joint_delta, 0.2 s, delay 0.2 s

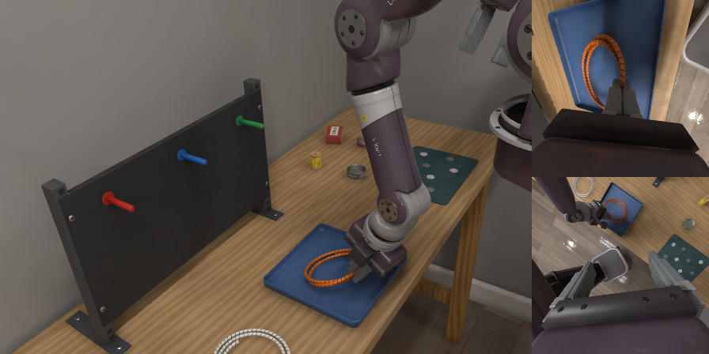R joints -13 2 26 122 53 30 77, 344 -30 408, 6 43 -90, 94 -33 -9, 94. L joints 10 61 59 82 0 -46 91, 339 237 44, 40 7 -91, -90 -17 -41, 6. Torso joints 921. Camera -236 680 691, 78 -37 -51, -47 -88 -8

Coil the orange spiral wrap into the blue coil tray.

L501538499469500494500494
